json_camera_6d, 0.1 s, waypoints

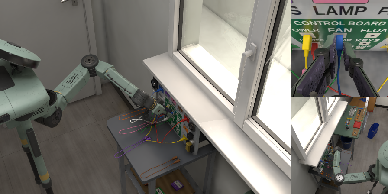R 121 86 2064, 59 34 73, 47 59 -65, 11. Base. Camera 2361, -1 -74 -68
{"arm": {"position": [0.121, 0.086, 2.064], "rotation": [0.656, -0.730, -0.192, 0.469, 0.594, -0.653], "gripper": 0.011}, "base": [0.000, 0.000, 0.000]}

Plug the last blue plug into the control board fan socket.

{"arm": {"position": [0.120, 0.087, 2.064], "rotation": [0.659, -0.728, -0.189, 0.471, 0.595, -0.651], "gripper": 0.024}, "base": [0.000, 0.000, 0.000]}
